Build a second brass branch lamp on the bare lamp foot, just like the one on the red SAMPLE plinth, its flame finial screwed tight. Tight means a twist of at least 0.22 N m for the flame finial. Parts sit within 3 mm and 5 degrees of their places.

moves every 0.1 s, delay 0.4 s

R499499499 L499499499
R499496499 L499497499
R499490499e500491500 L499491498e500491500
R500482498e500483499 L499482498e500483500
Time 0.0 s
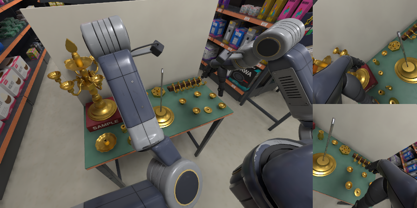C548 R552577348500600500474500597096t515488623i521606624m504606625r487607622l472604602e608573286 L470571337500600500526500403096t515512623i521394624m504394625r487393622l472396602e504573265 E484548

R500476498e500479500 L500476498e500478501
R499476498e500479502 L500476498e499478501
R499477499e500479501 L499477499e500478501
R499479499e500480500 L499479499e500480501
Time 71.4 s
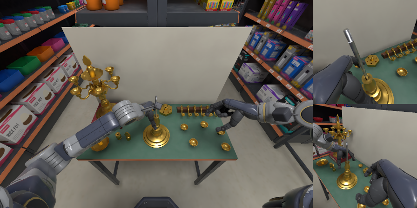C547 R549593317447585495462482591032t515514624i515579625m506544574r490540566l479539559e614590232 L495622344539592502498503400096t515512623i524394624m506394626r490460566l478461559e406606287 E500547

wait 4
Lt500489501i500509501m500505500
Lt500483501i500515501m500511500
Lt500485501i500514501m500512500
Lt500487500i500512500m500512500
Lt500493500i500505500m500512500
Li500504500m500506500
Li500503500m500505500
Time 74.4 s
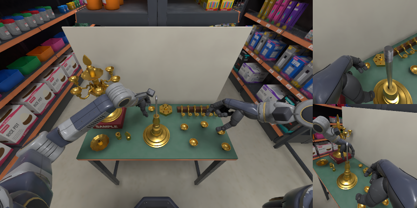C547 R549592317447585495462482591032t515514624i515579625m506544574r490540566l479539559e615589232 L485619356527596495492497400058t515489624i524416626m506416625r490460566l478461559e404595295 E500547

L496537536508509506500
L495538531507508504500
L495536523506505503500
L496533513504503502500
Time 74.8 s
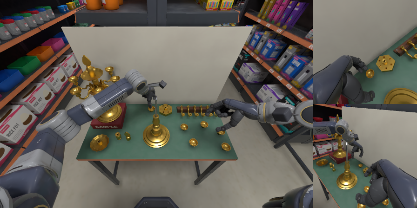C547 R549593316447585495462482591032t515514624i515579625m506544574r490540566l479539559e614589232 L490626374509599490484492402058t515489624i524416626m506416625r490460566l478461559e417586307 E500547

L498527504e507507498
L499515499
L498505498501500500500
hold
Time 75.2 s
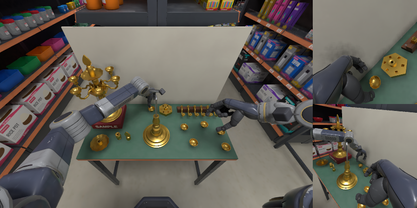C547 R549593316447585495462482591032t515514624i515579625m506544574r490540566l479539559e614589232 L488641388501600498474499403058t515489624i524416626m506416625r490460566l478461559e424589308 E500547

L499499499
L499502499t500494500i500506500m500506500
L500512499t500488500i500512500m500512500
L500520498t500488500i500512500m500512500
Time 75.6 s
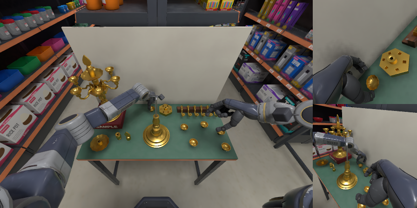C547 R549593316447585495462482591032t515514624i515579625m506544574r490540566l479539559e614589232 L488649389500600500473500404058t515489624i524416626m506416625r490460566l478461559e426591307 E500547

L499520498t500498500i500501500m500501500
L499516499t500502500i500502500m500501500
Lt500502500
L499502499t500494499i500506499m500504499
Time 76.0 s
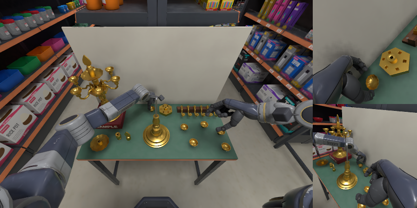C547 R549593316447585495462482591032t515514624i515579625m506544574r490540566l479539559e614589232 L488651390500600500473500404048t515485624i524422626m506422625r490460566l478461559e426592307 E500547

Lt501490499i499506499m500505499r500500497l501499498
Lt501489498i499506499m500505499
Lt501490498i499506499m500505499r500500497l501499497
Lt500491498i500507498m500505499r500500497
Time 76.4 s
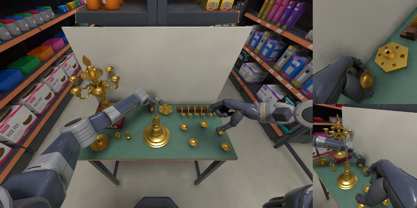C547 R549593316447585495462482591032t515514624i515579625m506544574r490540566l479539559e614589232 L488658389500600500473500404040t515482624i524427626m506427625r490460566l478461559e428594306 E500547

Lt500493499i500507499l500500498
Lr500500497l500500498
Lt501494499m500502500l500500498
Lt501495499i499504499m500501500r500499497l500499498
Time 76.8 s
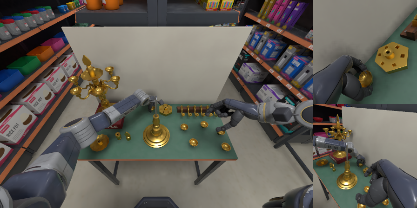C547 R549593316447585495462482591032t515514624i515579625m506544574r490540566l479539559e614589232 L488658389500600500473500404029t516475623i523430625m506431624r490460563l479460557e428595306 E500547

L499496499t501498500i499502500m500500501l500499498
L499486499t500499500i499501500m500499500
L498479498t500500501r500499501l500500501
L494479497m500499500r500500502l501500502e490491502
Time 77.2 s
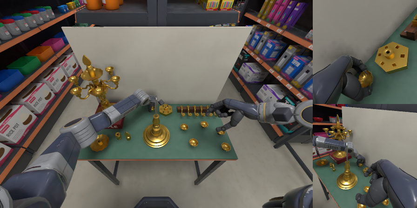C547 R549593316447585495462482591032t515514624i515579625m506544574r490540566l479539559e614589232 L488658389500600500473500404029t515476624i524432625m506432624r490460560l479460554e428595306 E500547

L487484494500501501500t500501500r500500503l501501503
L477493488i500501499r500501503l501501503
L469501482500501500500r500501503
L465507476t500498500i500501500m500501500l500500502
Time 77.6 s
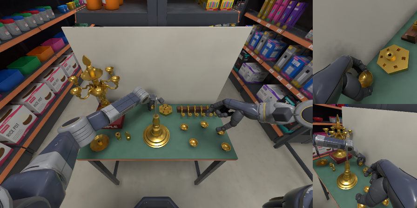C547 R549593316447585495462482591032t515514624i515579625m506544574r490540566l479539559e614589232 L488653389500600500473500404031t515477624i523431626m506431625r490459558l478459553e426593306 E500547

L467509470500502499500t501495499i500502500
L476506465t501493499i500503500m500503499r500499499l500500499e471513472
L487502460500502500500t500496499m500502499r500499498e475510473
L497497451500503500500t500498500m500501500l500500498e480512471
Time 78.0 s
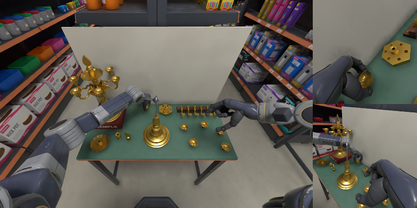C547 R549593316447585495462482591032t515514624i515579625m506544574r490540566l479539559e614590232 L479650385499600501472500404032t515479624i523431625m506431625r490459562l479460556e416594302 E500547

L504494443499503500500t500499500i500502500e483515468
L506492438499503500500r500500501l501500500e485515467
L504492437500503500500t500499500m500499500l500500501e486513465
L499495440500503501500r500500502l500500502e486509462
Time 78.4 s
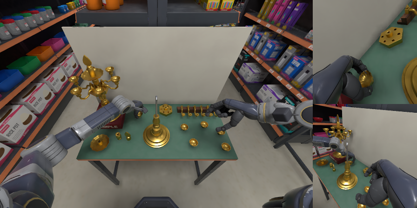C547 R549593316447585495462482591032t515514624i515579625m506544574r490540566l479539559e614590232 L468653370500600501469502405030t515476624i524431626m506432625r490459562l479460556e403601290 E500547

L492498445499503501500e485505460
L483502455499502500500r500501502e482499459
L475505465499500500500t501499500l500500501e479492459
L467508474499497500500e479486460
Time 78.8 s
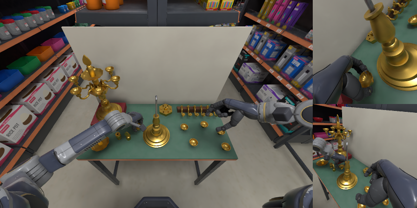C547 R549592317447585495462482591032t515514624i515579625m506544574r490540566l479539559e614589232 L470649345501600502465502406031t515477624i524431626m506432625r490459562l479460556e395607274 E500547

L463510482499495500500i500501500
L465509491499493500500t500499500
L473506498500494500500
L487503500500496500500r500500501l501500501
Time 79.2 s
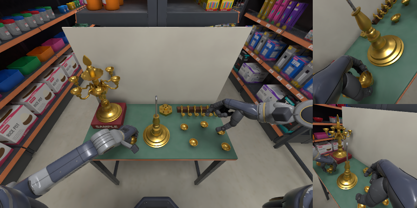C547 R549593317447585495462482591032t515514624i515579625m506544574r490540566l479539559e614590233 L463650325500600503463503407031t515478624i524431626m506431625r491460564l478460557e387608255 E500547

hold
L500500499
hold
hold
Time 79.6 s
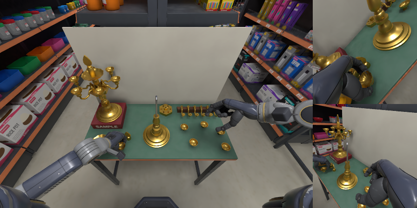C547 R549593317447585495462482591032t515514624i515579625m506544574r490540566l479539559e615590233 L449654321501600502471503404032t515478625i524431626m506431625r491460564l478460558e382602242 E500547

hold
L500500500
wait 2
L499504500501500502500
L499508500502501504500
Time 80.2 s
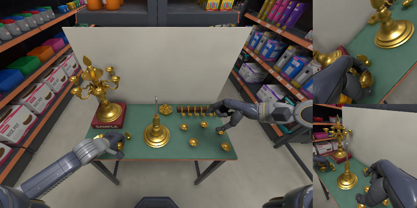C547 R549593317447585495462482591032t515514624i515579625m506544574r490540566l479539559e615590233 L448654321501600502473502404032t515478625i524431626m506431625r491460565l479460559e382602241 E500547

L500509500502501504500
L500507500502500503500
L499508499
L499509499
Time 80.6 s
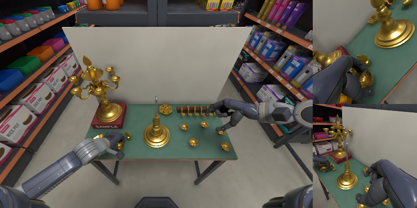C547 R549593317447585495462482591032t515514624i515579625m506544574r490540566l479539559e614590233 L448655321499600503473502404032t515478625i524431626m506431625r491460565l479460559e382603241 E500547

hold
hold
hold
Rt500499500i501501501m500500501 L500500499
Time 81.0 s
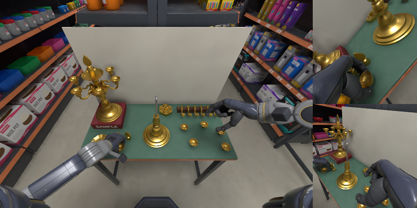C547 R549593317447585495462482591032t515514624i515579625m506544574r490540566l479539559e614590233 L447659322495600505472503404032t515478625i524431626m506431625r491460565l479460559e384605241 E500547

Rt500494501i502508502m499501512
Rt500484501i504514502m498509532
Rt500478499i506521499m499538546
Rt500480497i506518497m501559537
Ri505512497m502545519
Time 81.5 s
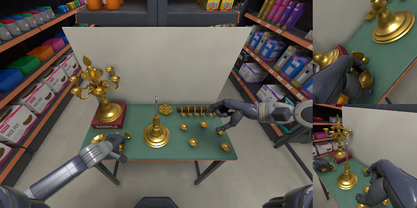C547 R549593317447585495462482591032t515514624i515580625m506544574r490540566l479539559e614590233 L447660322495600505472503404032t515478625i524432626m506431625r491460565l479460559e384605241 E500547

Rt500494499i503505499m502526502
Rm500511500
hold
Rm500504500
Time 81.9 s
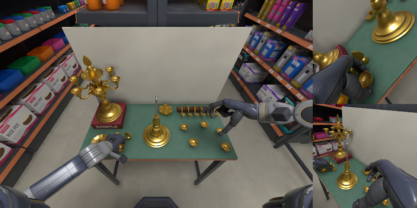C547 R549593317447585495462482591080t515493624i521601626m505577622r490540566l479539559e614590233 L447660322495600505472503404031t515478625i524432626m506431625r491460565l479460559e384605241 E500547

hold
hold
hold
hold
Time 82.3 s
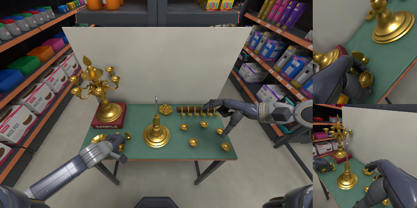C547 R549593317447585495462482591096t515487623i524606624m506605626r490540566l479539559e614590233 L447660322495600505472503404031t515478625i524432626m506431625r491460565l479460559e384605241 E500547

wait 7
R494506509503496498500
R488514520506492495500 Lt500499500
R482521531509488492500 Lt500501500i500499500m500499500
R478526539511485489500e497500548 Lt500503500i500497500m500497500
R474530543512483488500e493498554 Lt500505500i500495500m500495500
R473531545514482487500e488500554 Lt500507500i500491500m500493500
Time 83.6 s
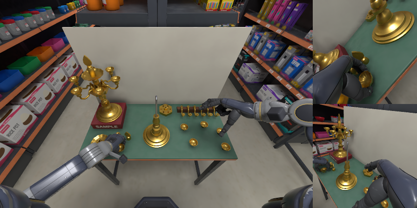C547 R547595320449586495458480588096t515487623i524606624m506606625r490540566l479539559e614590235 L447660322495600505472504404031t515478625i524432626m506431625r491460565l479460559e384605241 E500547

R473531545514482487500e483500552 Lt500511500i500487500m500489500
R474531545514482488500e478499550 Lt500508500m500491500r500500501
R474532545514482488500e474499547
R474532545514483488500e470499545 L500498500t500501500i500499499
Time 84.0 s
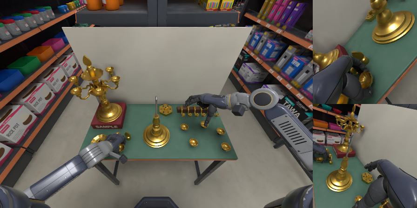C547 R538607338465594499435477572096t515487623i524606624m506606625r490540566l479539559e613590255 L447660322495600505472503404039t515481625i524428626m506427625r491460565l479460559e384605240 E500547

R474533545514483487500e466498543 L500491500l500501501
R475533545515482487500e461498541 L500483499
R476531544515482488500e457498537 L500477499
R477530542513483489500e454497533 L499475500499501498500
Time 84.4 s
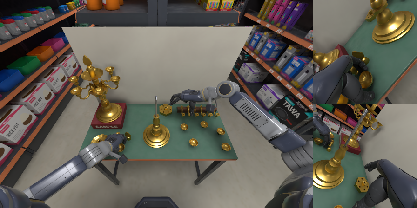C547 R528622359482598510414479546096t515487623i524606624m506606625r490540566l479539559e604590278 L447660322495600505472503404058t515490625i524416626m506417625r491460566l479460559e384605240 E500547

R481529533511486490500 L496476503497502495500
R487529523509490492500 L494478507495504493500
R494528513506494496500 L492481509494505491500
R498526504504497498500 L492482509494505489500
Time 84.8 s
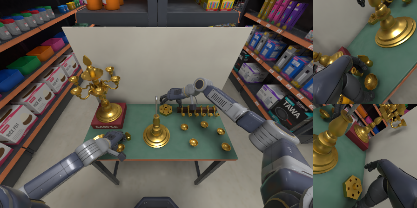C547 R517637379496596527402491517096t515487623i524606624m506606625r490540566l479539559e588589296 L447653322495600505472503404058t515490625i524417625m506417625r491460566l479461560e383604241 E500547

R500515500 L495478505496504489500
L497471499499503490500
L498460493501502490500
L499450490501502488500
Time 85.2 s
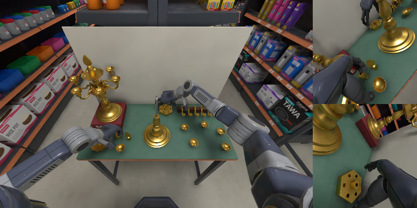C547 R513650388501593536400500503096t515487623i524606624m506606625r490540566l479539559e572590304 L445643325507600497466499406058t515490625i524417625m506417625r491460566l479461560e377595245 E500547

L499445489501503485500e494482481
L498443490500504484500e497488485
L497444491500504485500e500497489
L498448491500504486500e500500492
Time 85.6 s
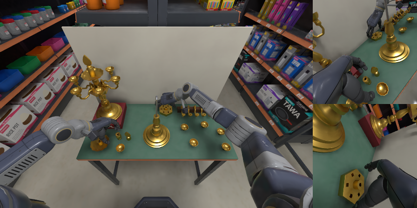C547 R513652389501593538400500503096t515487623i524606624m506606625r490540566l479539559e571592303 L444628324522597495462504408058t515490625i524417625m506417625r491460566l479461560e373586243 E500547

R501499499 L499458492500503488500e500500496
L499470494500502491500e501501500
L499484497500501495500e501501502
hold
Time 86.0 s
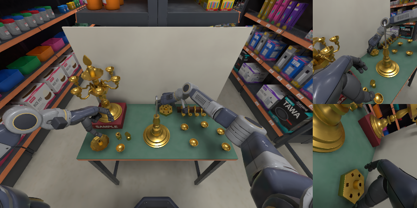C547 R513652389501593538400500503096t515487623i524606624m506606625r490540566l479539559e571592303 L443604320543590494459514410058t515490625i524417625m506417625r491460566l479461560e371581236 E500547

L501499499
hold
hold
hold
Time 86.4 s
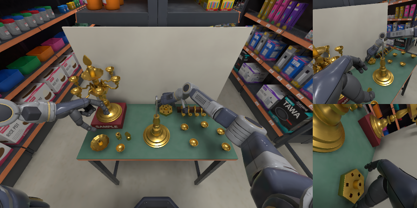C547 R513652389501593538400500503096t515487623i524606624m506606625r490540566l479539559e571592303 L443592319552585493458518411058t515490625i524417625m506417625r491460566l479461560e371581234 E500547

L502500499
R502499499
L502500498
hold
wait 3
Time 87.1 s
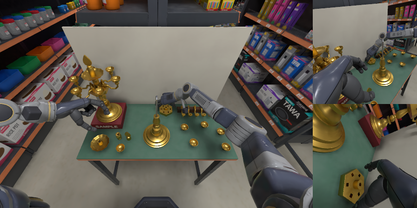C547 R513652389501593538400500503096t515487623i524606624m506606625r490540566l479539559e571592303 L443593319552585493458518411058t515490625i524417625m506417625r491460566l479461560e371581234 E500547

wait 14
R501510498500499500500t500509501i500493501m500495500
R500520498
R500520498500499500500t500508501i500493501m500495500
R500515498t500506500i500495500m500495500
R501508499t500502500i500495500m500495500
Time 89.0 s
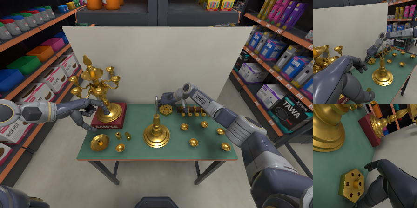C547 R513652389501593538400500503096t515487623i524606624m506606625r490540566l479539559e571592303 L443593318552585493458518411058t515490625i524417625m506417625r491460566l479461560e371581234 E500547

Ri500496500m500495500
Ri500501500m500495500
Rm500495500
Rt500504501i500499500m500499500
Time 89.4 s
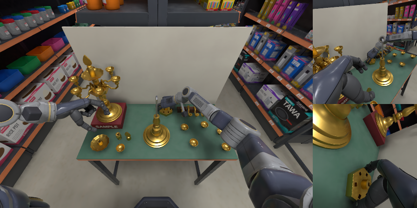C547 R513660388501593537400500501087t515497624i524597626m506600625r490540566l479539559e567595303 L443593318552585493458518411058t515490625i524417625m506417625r491460566l479461560e371581234 E500547

Rt501516501i500492501m500494500r500500498l500500499
Rt501529500i499486501m500488500r500500497l500500497
Rt502537498i499482501m500483499
Rr500500497
Ri499482501m500482499r500500497l501501498
R500498499l501501498
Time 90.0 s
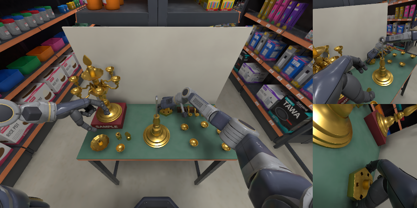C547 R513661389501593538400500501083t515498624i524595625m506595625r490540566l479539559e567595303 L443593318552585493458518411058t515490625i524417625m506417625r491460566l479461560e371581234 E500547

R500489498r500500497l501501498e505494502
R501478497r500500497l500500498e512490502
R503466495501503501500
R507459486501505501500t498536497m499483498r500501497l500500498 L501498497500500500500
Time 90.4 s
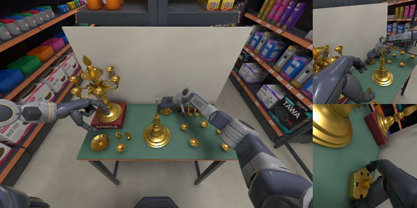C547 R513661389501593538400500501080t515499624i524594625m507594625r490540562l479540556e567595303 L443593318552585493458518411058t515490625i524417625m506417625r491460566l479461560e371581234 E500547

R515462472500508500500
R523467462500511500500
R531472457500514500500t498535497r499501499l500501499e549496467
R537476455500516501500e546496461
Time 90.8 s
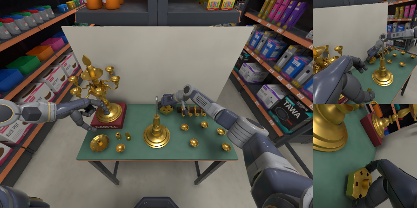C547 R514652386502593538400500504080t517499624i524595626m507594626r490540559l479540553e572592301 L443593318552585493458518411058t515490625i524417625m506417625r491460566l479461560e372581233 E500547

R542485457500516501500e541500455
R544494458500516500500i499481500r500502499l500501499e533506451
R546503459500516500500e525510446
R547509460500516500500e519512441
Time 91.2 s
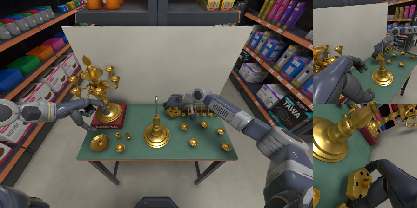C547 R525640370509593537403501522080t517500624i524595626m507594626r490541557l479541552e592591290 L443592318552585493458518411058t515490625i524417625m506417625r491460566l479461560e371581233 E500547

R547513460500516500500e512513439
R545515461500515499500e505513439
R539515466500514499500e499511446
R532516472500513500500e494509456
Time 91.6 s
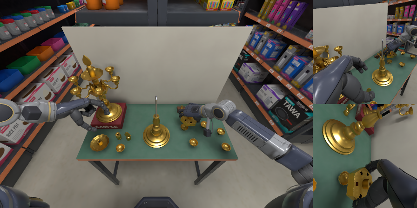C547 R546641352517592534411500546080t516500624i525594625m507594626r490543556l478542551e607594267 L443593318552585493458518411058t515490625i524417625m506417625r491460566l479461560e371581234 E500547

R520518481500511500500e491511469
R509517488500508500500
R502509494 L499500499
R500500498500501499500
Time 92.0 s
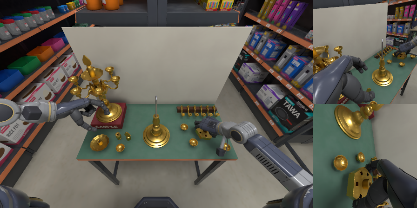C547 R564649337525592529424500565080t516500624i525594625m507594626r490543556l478542551e609599241 L443592319552585493458518411058t515490625i524417625m506417625r491460566l479461560e371581234 E500547

hold
hold
hold
hold
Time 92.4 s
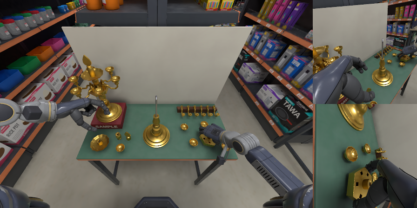C547 R569656332527592527430500572080t516499624i525594625m507594626r490543556l478542551e606603230 L443592319552585493458518411058t515490625i524417625m506417625r491460566l479461560e371581234 E500547

R498496498
hold
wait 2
R498501499
R498506498501500500500
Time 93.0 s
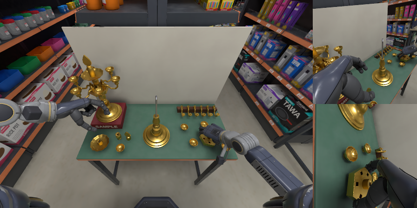C547 R569656332528592527430500572080t516499624i525594625m507594626r490543556l478542551e605604231 L443593319552585493458518411058t515490625i524417625m506417625r491460566l479461560e371581234 E500547

R498508498
R499506498
R499502498
hold
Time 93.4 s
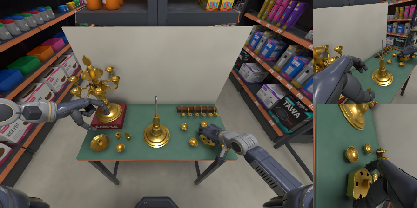C547 R568657332528592527430500572080t516499624i525594625m507594626r490543556l478542551e605604231 L443593319552585493458518411058t515490625i524417625m506417625r491460566l479461560e371581234 E500547

hold
hold
R500501499t499518501i499491501m500491500
Rt501500500i500500501m500499500
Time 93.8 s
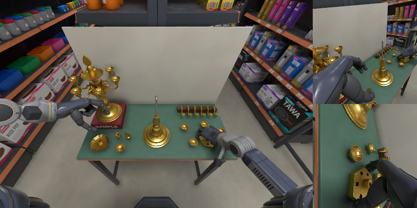C547 R568661332528592527430500572080t515500624i525594625m507594626r490543556l478542551e604606230 L443593319552585493458518411058t515490625i524417625m506417625r491460566l479461560e371581234 E500547

R500500499t500499500i500502500m500502500
Rt500498500i500503500m500503500
R501500499t500497500i500503500m500504500
Rt500495500i500507500m500507500r500499502l500499501
Rt500491499m499508500r500497503l501497503
Rt500494499i499506499r500498506l500499504
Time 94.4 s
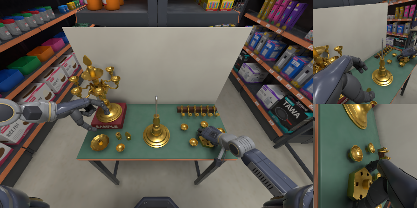C547 R568661333528592527431500572084t515497624i524596626m507596626r490543556l478542551e604606231 L443593319552585493458518411058t515490625i524417625m506417625r491460566l479461560e371581235 E500547

Rr500499504l500499503
Rm500501499l501499506
Rr500500502
Rm500501500r500500502
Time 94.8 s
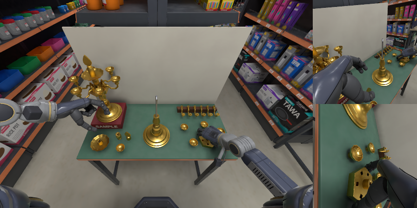C547 R569661333528592527430500572096t515491624i525603625m507603626r490542557l478541552e604606230 L443593319552585493458518411058t515490625i524417625m506417625r491460566l479461560e371581235 E500547

Rr500500502
Rr500500502
R500495499r500500502
R500487499r500500502
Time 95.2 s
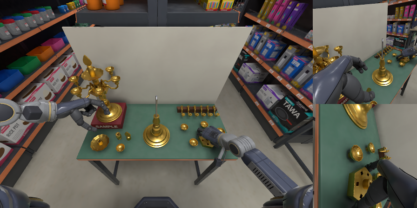C547 R569661332528592527430500572096t515488623i524604625m506606625r490541562l479539558e604606230 L443593319552585493458518411058t515490625i524417625m506417625r491460566l479461560e371581235 E500547

R500482499
R500482499499500501500
R501486500497500503500
R500491501494500506500
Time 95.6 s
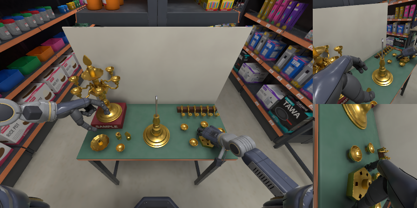C547 R568659332528592527430500572096t515488623i524604625m506607626r490540565l479539559e604605230 L443593319552585493458518411058t515490625i524417625m506417625r491460566l479461560e371581235 E500547

R501494501490500510500
R503494502486500514500
R504494503483500517500
R503494503482500518500
